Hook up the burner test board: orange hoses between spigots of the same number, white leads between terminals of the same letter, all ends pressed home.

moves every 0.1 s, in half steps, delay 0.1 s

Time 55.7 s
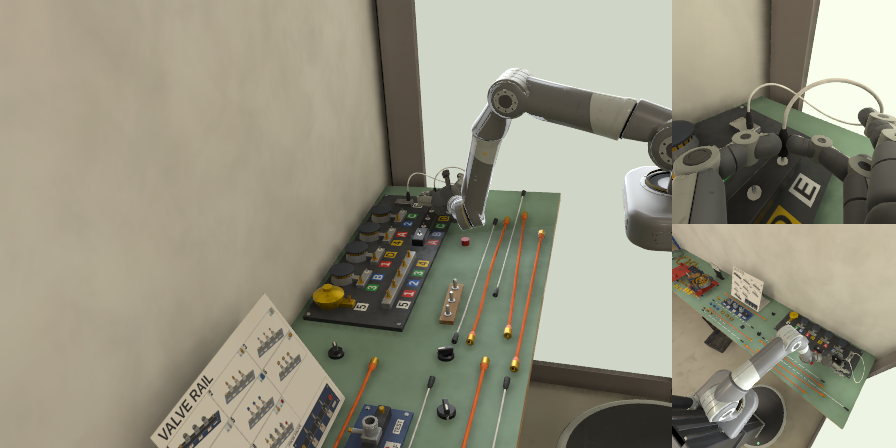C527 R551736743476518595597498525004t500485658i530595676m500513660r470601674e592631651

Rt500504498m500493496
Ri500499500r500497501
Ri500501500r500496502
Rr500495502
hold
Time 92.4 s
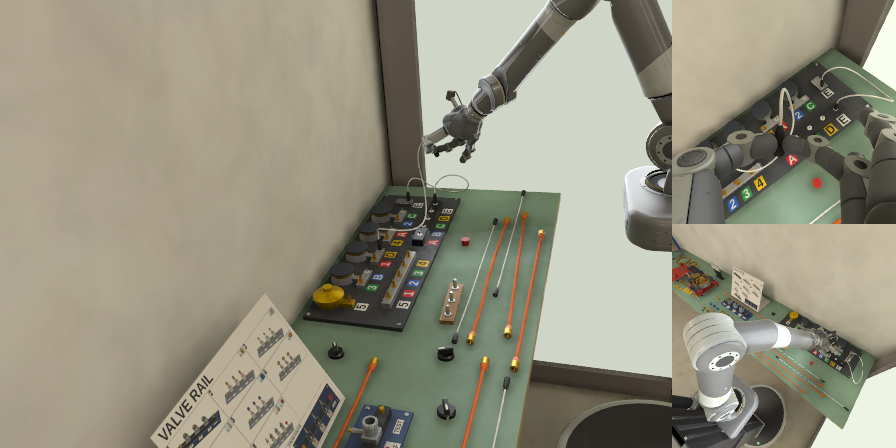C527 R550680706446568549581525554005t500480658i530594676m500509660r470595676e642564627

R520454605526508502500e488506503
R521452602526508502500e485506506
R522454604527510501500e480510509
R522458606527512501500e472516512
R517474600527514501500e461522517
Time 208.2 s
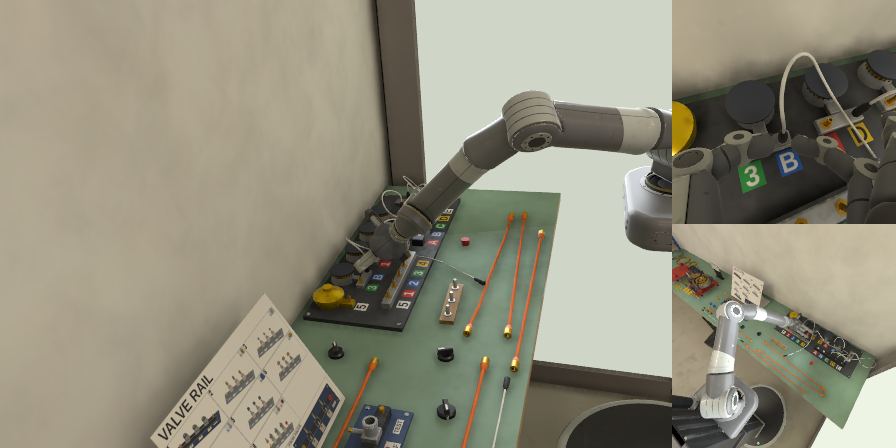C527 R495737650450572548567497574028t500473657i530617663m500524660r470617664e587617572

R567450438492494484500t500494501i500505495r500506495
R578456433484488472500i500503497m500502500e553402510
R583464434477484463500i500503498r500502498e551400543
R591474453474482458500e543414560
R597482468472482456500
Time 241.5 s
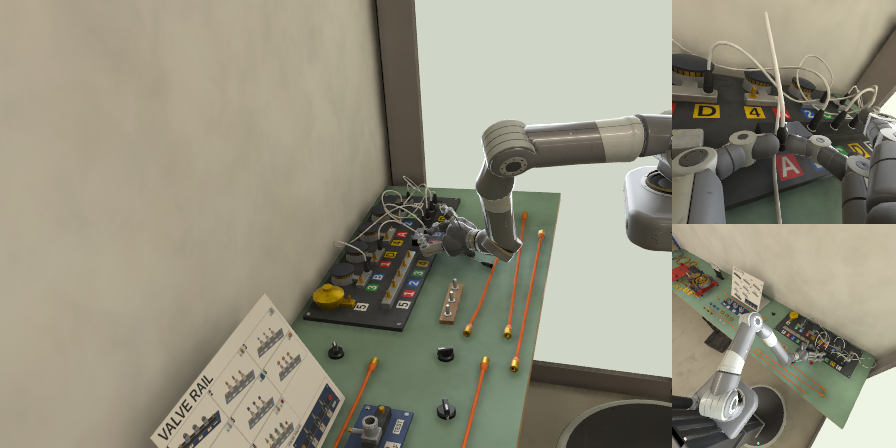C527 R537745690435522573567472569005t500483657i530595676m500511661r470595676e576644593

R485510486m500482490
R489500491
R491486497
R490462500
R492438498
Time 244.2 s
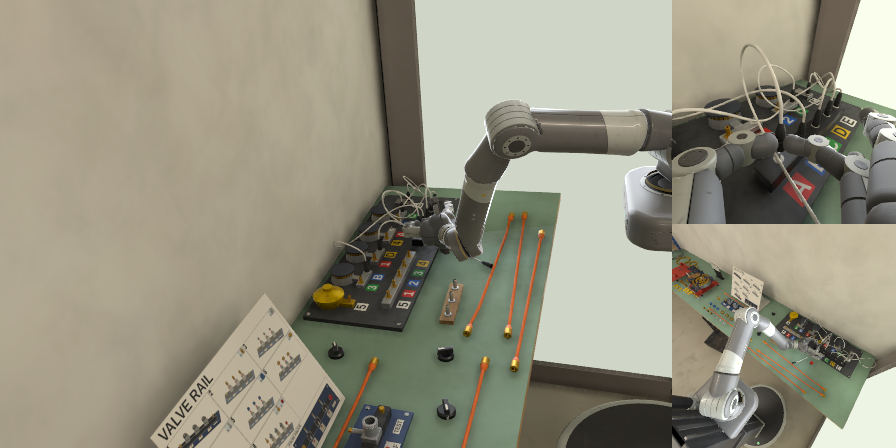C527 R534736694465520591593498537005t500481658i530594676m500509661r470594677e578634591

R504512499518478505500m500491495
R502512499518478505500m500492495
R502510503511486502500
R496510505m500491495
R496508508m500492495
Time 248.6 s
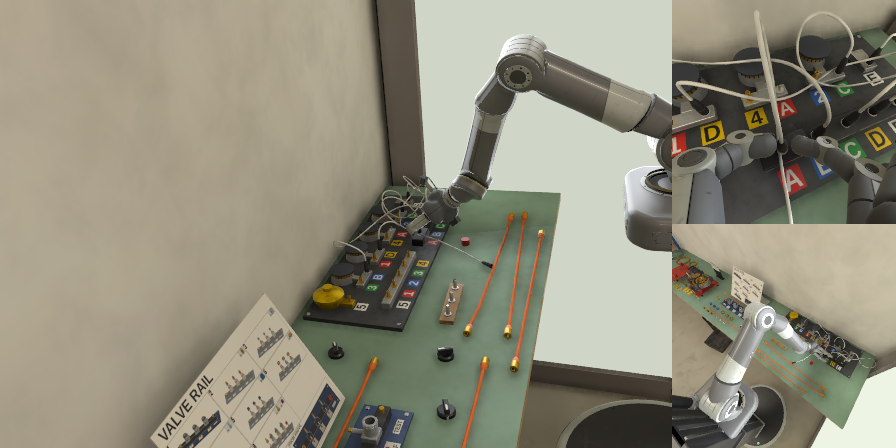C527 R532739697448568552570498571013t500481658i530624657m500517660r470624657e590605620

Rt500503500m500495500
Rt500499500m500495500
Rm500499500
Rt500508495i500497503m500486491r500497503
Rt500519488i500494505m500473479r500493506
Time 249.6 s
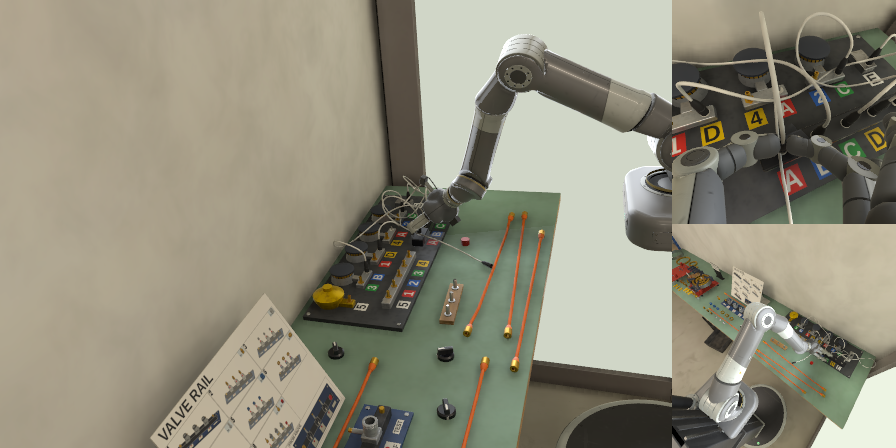C527 R532739697448568552570498571004t500485657i530613666m500512660r470613667e590605620

R500494500i500492505m500462467r500492505
R500484500i500492505r500492505
R495468503500498500500i500492505m500462466r500492505
R490456510i500492504r500492504
R474460522501496497500
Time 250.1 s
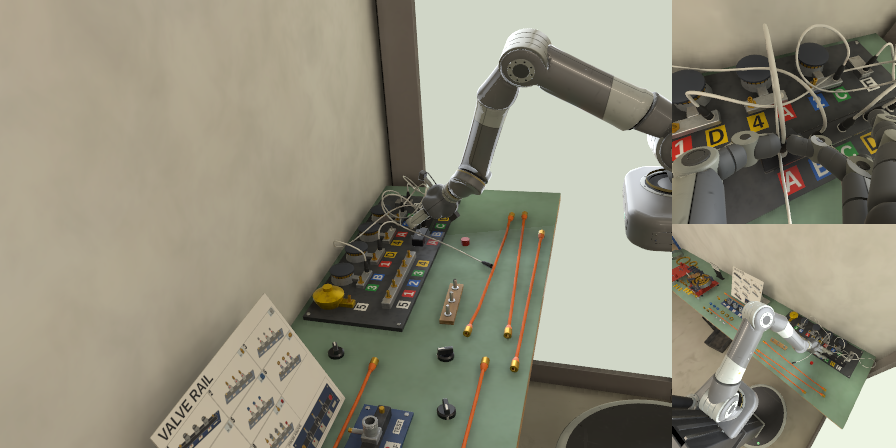C527 R531733697448568552570498572004t500485658i530601674m500512660r470600674e593600620

R452474540501492497500i500495502
R440490551501490497500i500496502r500496501
R438504554499490498500e497530553
R442514547500490500500t500526481m500460466
R441526545504486502500r500495503
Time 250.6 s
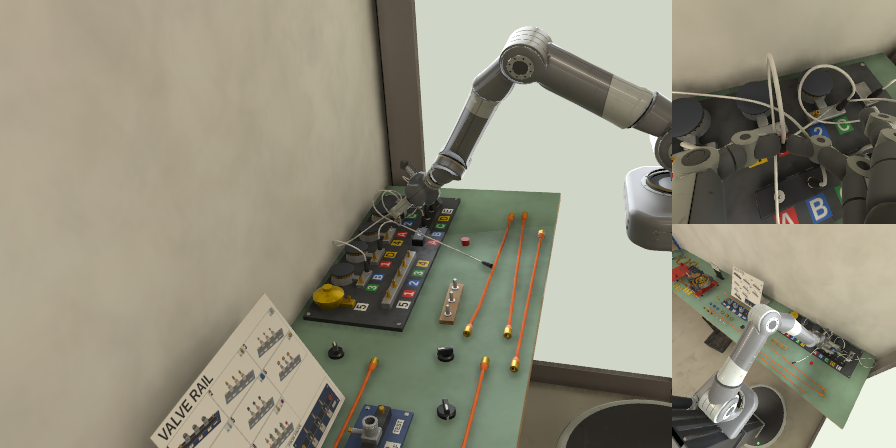C527 R519731707450571549568497574004t500485658i530595676m500512661r470604671e592605627

R450532544m500460465r500496503
R476542526
R498524504t500527480m500459464r500494503
R501508494499494503500
hold
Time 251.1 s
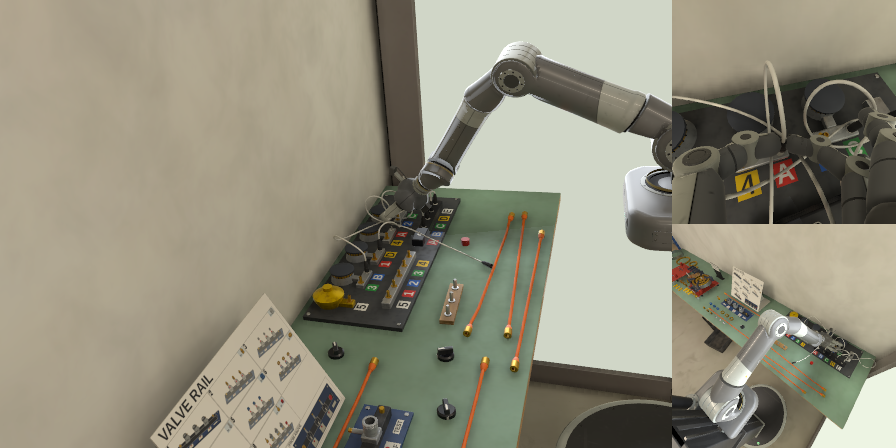C527 R512736713446569548562495578003t500485658i530594676m500512662r470600673e591612634

R498506501
hold
hold
hold
hold
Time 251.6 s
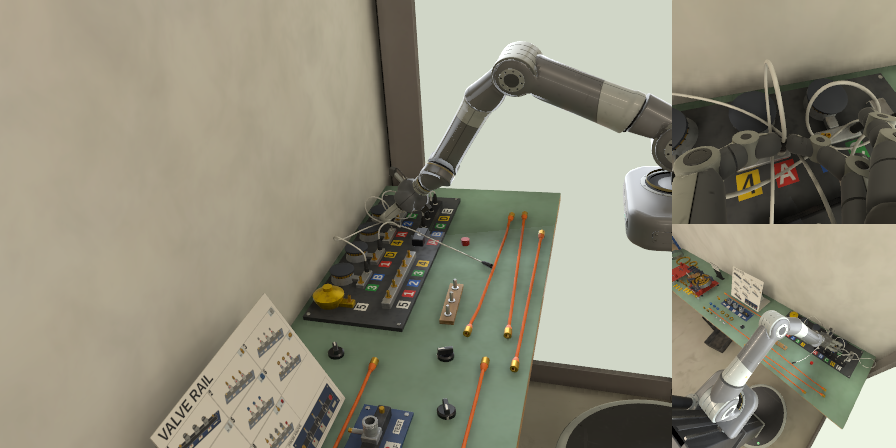C527 R512737713446569547562495578003t500485659i530594676m500512662r470598674e591612635

Rt500528479i500516491m500459463r500514493
Ri500517490
hold
Rt500527479m500458462
hold
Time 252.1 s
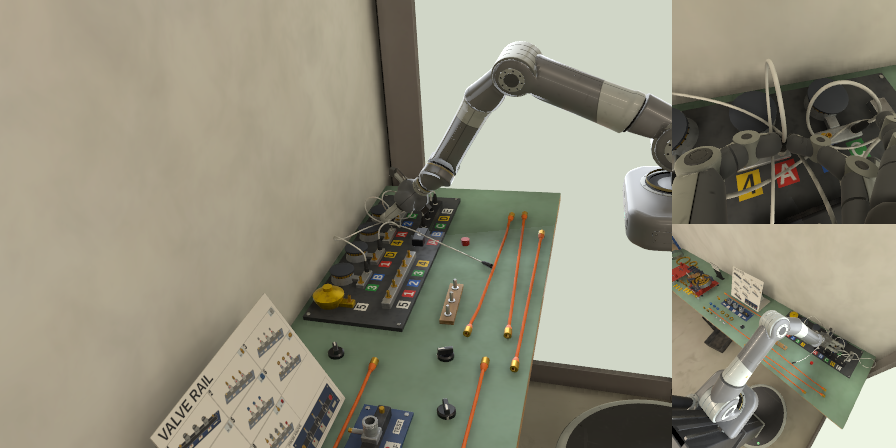C527 R512737713445569547562496579003t500485659i530611667m500512662r470612667e591612635

Ri500501500
hold
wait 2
R501508502496508498500
R500514500494514495500
R497514499497510495500
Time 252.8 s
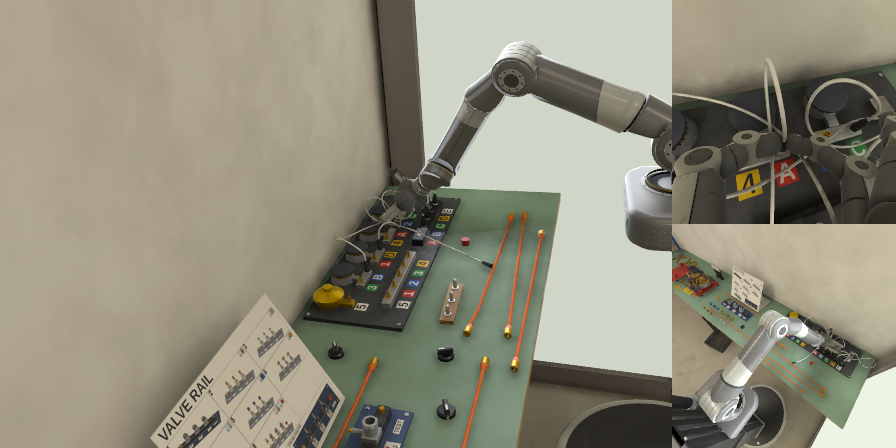C527 R512738713448571548565496576003t500485659i530612667m500512662r470612667e590613633

R497510499
R501508502
R501508502
R500512500
R500514500
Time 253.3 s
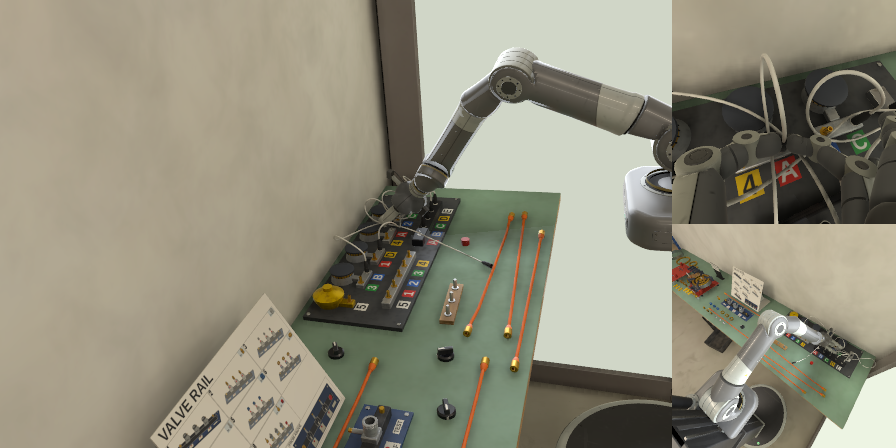C527 R512740713452573549567495574003t500485659i530612667m500512662r470613666e589615632

R501516502
R500518500
R502518499
hold
hold
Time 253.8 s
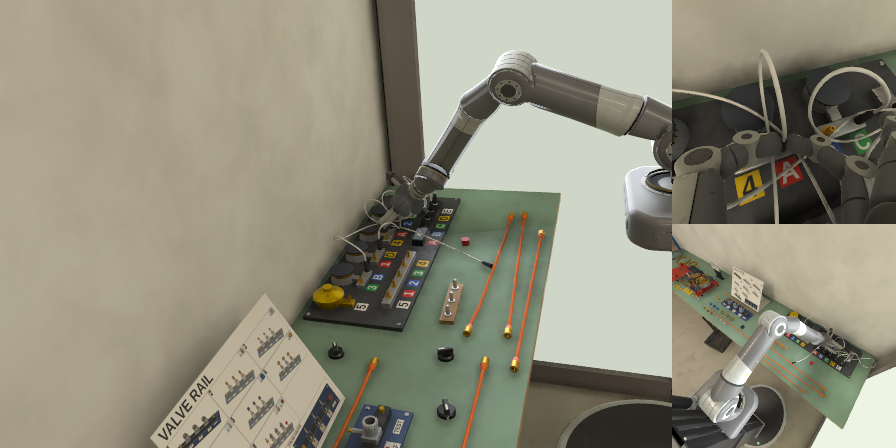C527 R512741713452573549567494574003t500485659i530612667m500512662r470613666e588616632

R502510499499500506500
R502508499500500507500
R502514499
R502522499
R502528499
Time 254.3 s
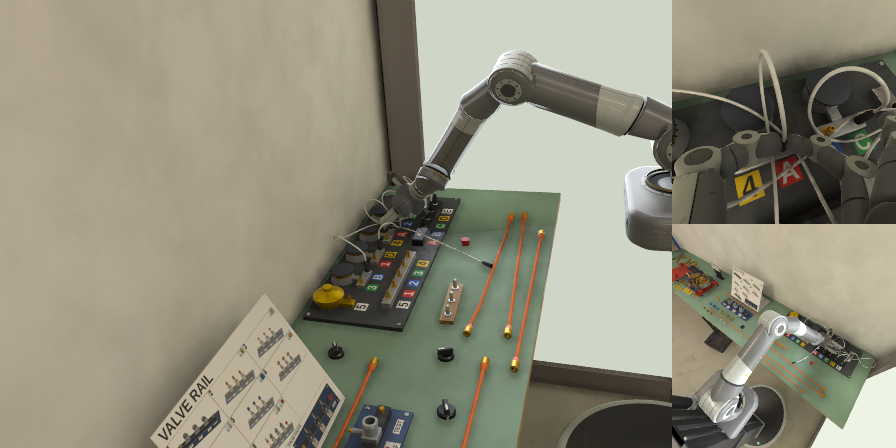C527 R512741713451572549567495574003t500485659i530612667m500512662r470613666e588616632

R502534499
R502540499
R503542498
R503546498499502506500
R503552498
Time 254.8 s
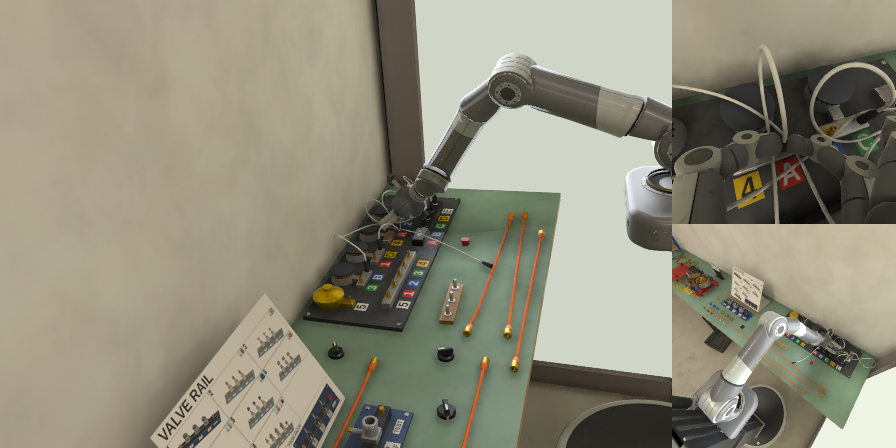C527 R511743713451572549567495574003t500486658i530612667m500512662r470613666e587618632

R503554498
hold
hold
R503538498
R502524499
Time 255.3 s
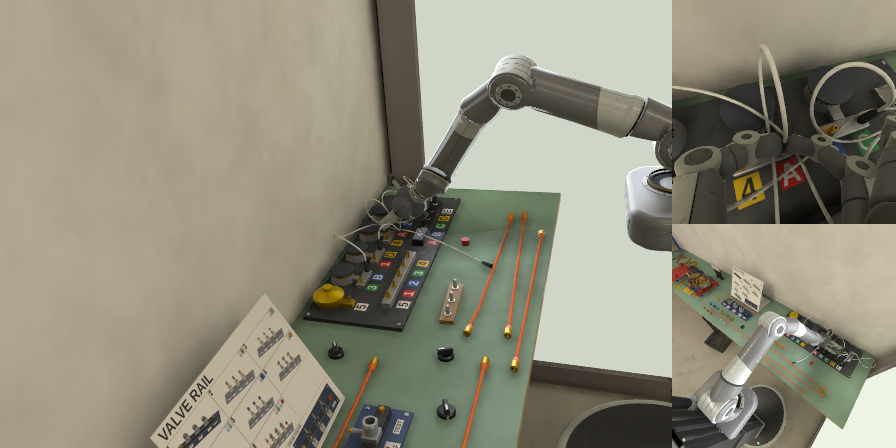C527 R511743713451572549567495574003t500486658i530612667m500513662r470613666e587618632

R500514500
R499504498
R499502498
hold
hold
R501502497502500511500
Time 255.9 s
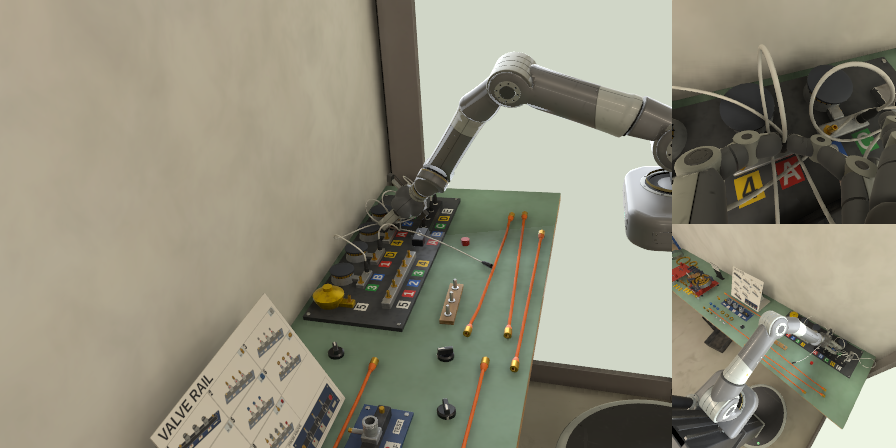C527 R511743713451572549567495574003t500486659i530612667m500512662r470613667e588617632

R503504498505500514500
R503510498502500511500
R502516499
R502522499e493520500
R502530499
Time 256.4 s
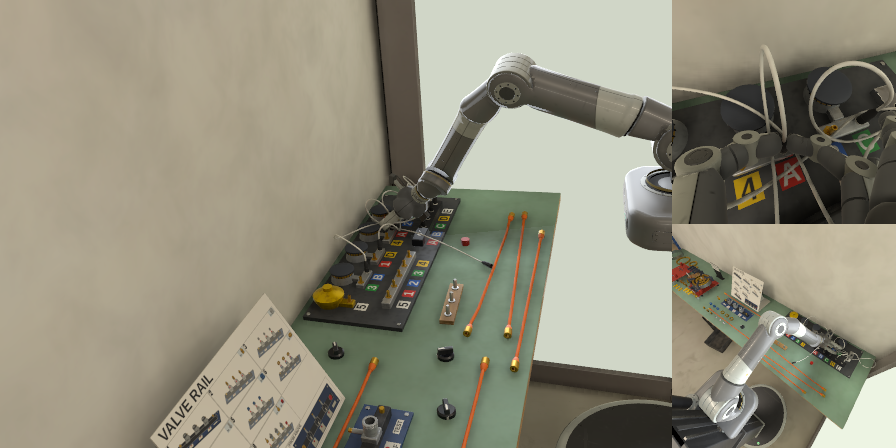C527 R511743713448569550567496574003t500486659i530612667m500512662r470613667e587618631

R502536496
R503542498
R503548498
R503554498
R503556498
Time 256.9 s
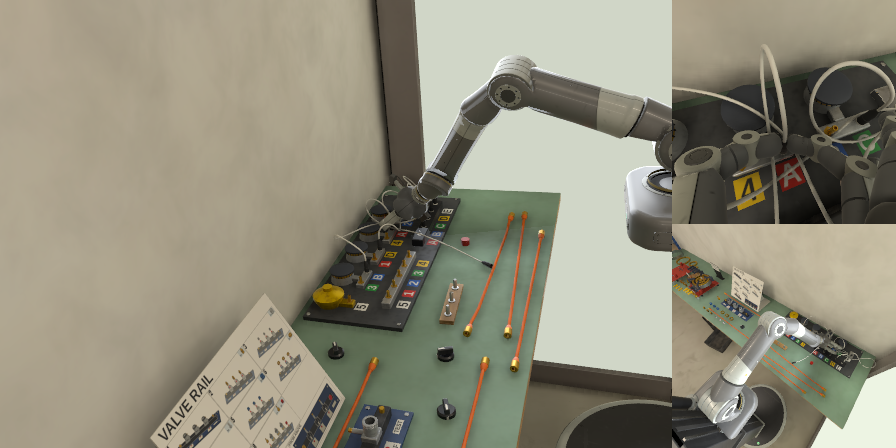C527 R511743713448569550567496574003t500486658i530612667m500513662r470613667e587619632

hold
hold
R502540499
R502526499
R501514497
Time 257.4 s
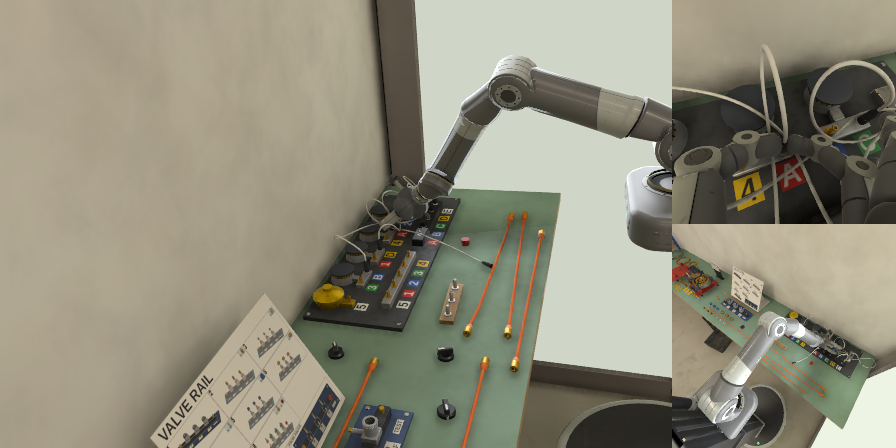C527 R511743713448569550567497574003t500486658i530612667m500513662r470613667e587618632

R499504498
R499502498
hold
hold
R499504498t500494499i500513490m500492492r500514489
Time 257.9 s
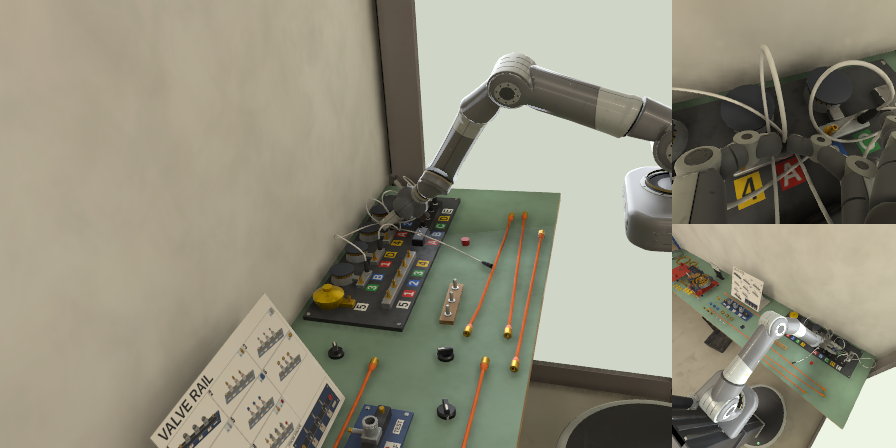C527 R511743713448569550567497574003t500486659i530612667m500512662r470612667e588618632

R499506498t500483499m500517497r500516487
Rt500474499m500527496r500516486
R501504497t500475500m500530498r500510490
R512494492t500489500m500513500r500507493
R520480484t500499500m500500501
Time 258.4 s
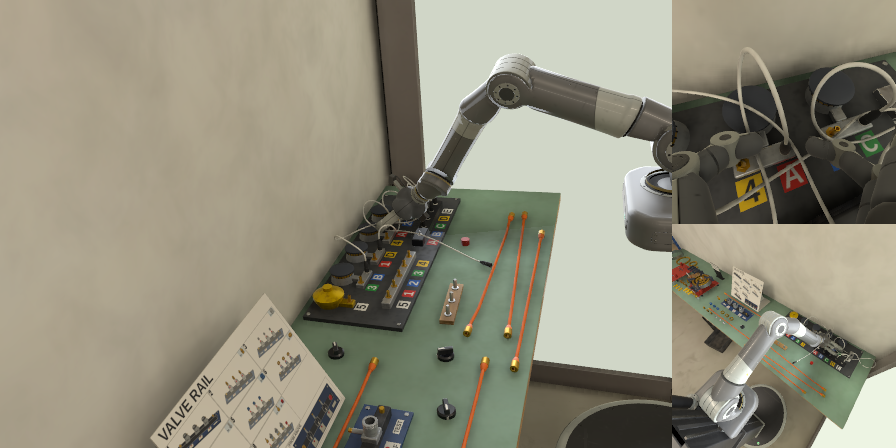C527 R511742712447569550567497574054t500461657i530624657m500538658r470628654e588617632

R532466473t500504501m500494502r500504496
R547456463t500503501r500505494
R568450447494506495500r500507493
R585450433487512485500r500506494
R591456424478518474500r500509490
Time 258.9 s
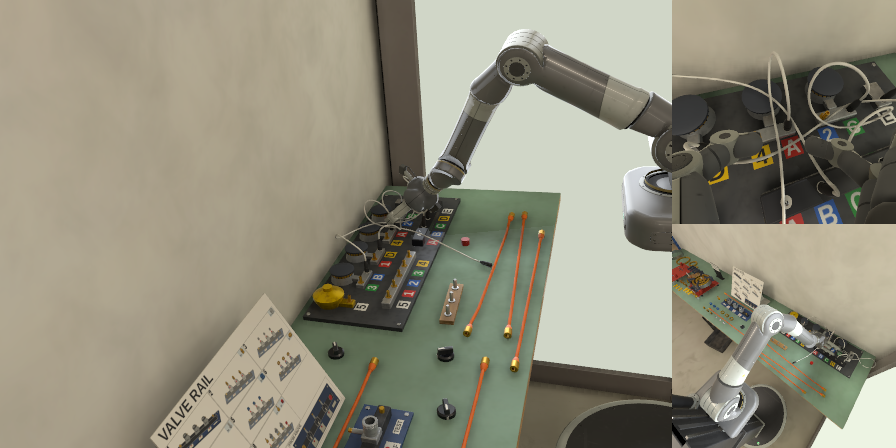C527 R525731701450573547566498575044t500465658i530625657m500533660r470628654e596599626

R577462425471516464500r500499501
R575476437467514459500r500497503
R574482442465510459500e545458516
R575488444463508460500e539472532
R575492447463508460500e528486534
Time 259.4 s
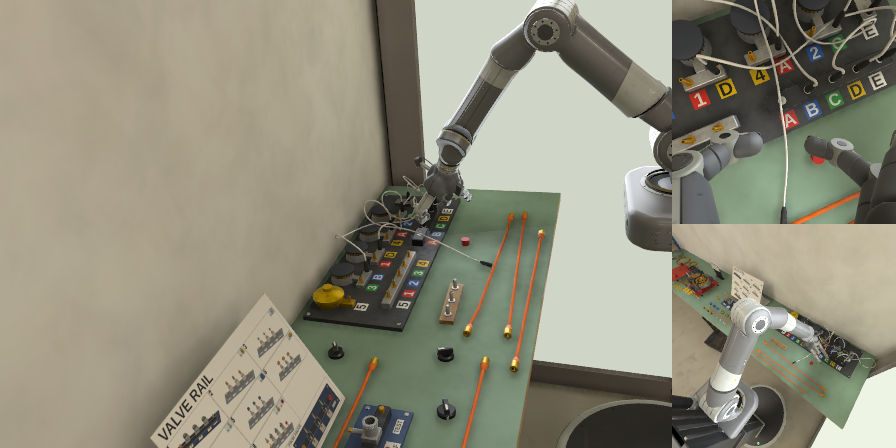C527 R547725683484595525573495568044t500465658i530625657m500532660r470626656e608584625

R570498440461508461500r500499501
R568504437461508464500
R562516438463506467500
R555528446469506473500
R541532460478506481500
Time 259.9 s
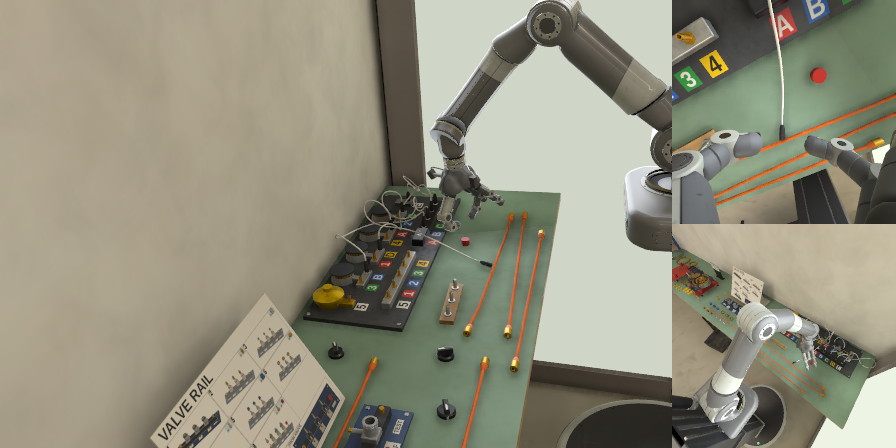C527 R565728666515599493576493564044t500465658i530625657m500532660r470625657e609586632

R528532474484502487500
R515518487
R505506497
hold
hold
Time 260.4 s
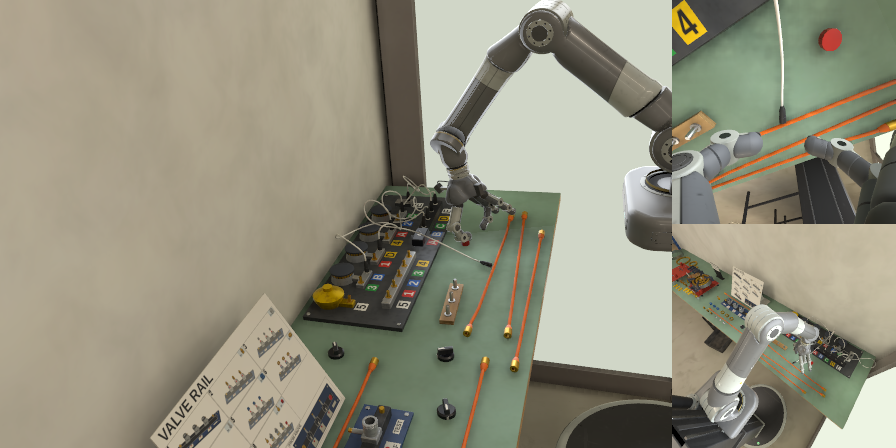C527 R569732662520597486576493564044t500465658i530625657m500532660r470625657e607589634

R505530494499488498500t500502500m500496500
R513562487497474499500t500503500m500495500
R514574485497466499500t500506500
R515572487497468499500t500506500m500495500
R515562487500482500500t500505500m500495500
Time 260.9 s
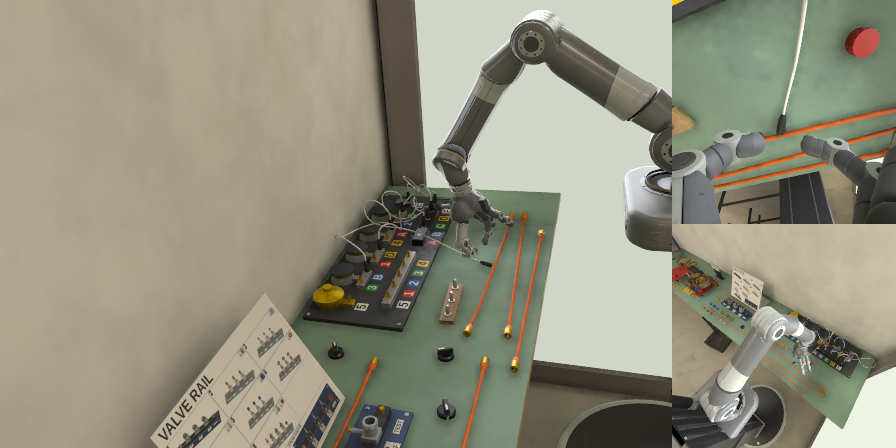C527 R572747659524596489560494580035t500469658i530625657m500527660r470625657e601598637

R514550493t500504500m500495500
R509532496m500495500
R504518499500500500500t500503499m500495500
R502506499t500503499m500495500
Rt500503500m500495500
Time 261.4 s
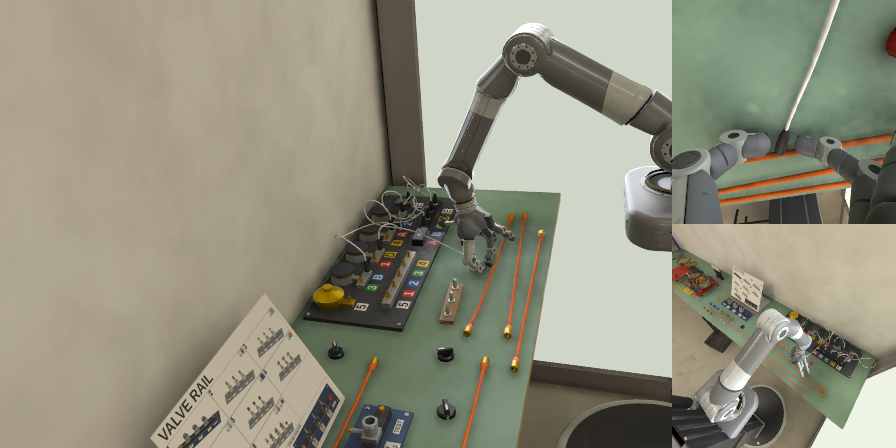C527 R574755658525596490558494581022t500474657i530625657m500520660r470625657e598602638

Rt500503500m500495500
R501502502t500504501m500495500
Rm500495500
Rt500504501m500495500
Rt500504500m500495500
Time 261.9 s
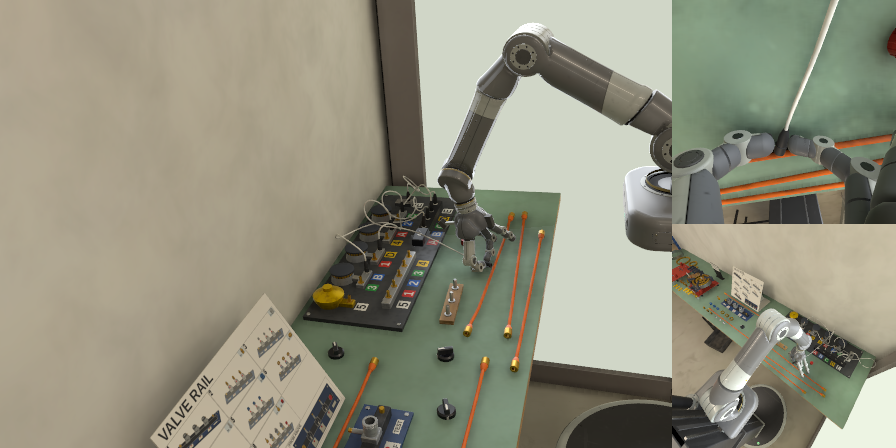C527 R574755658524596490558494581011t500478658i530625657m500513660r470625657e598602638

Rt500504500m500495500
Rt500504500m500501500
Rt500501500m500498499
Rt500502499i500498502m500495497r500496504
Rt500504498i500494505m500490495r500493506
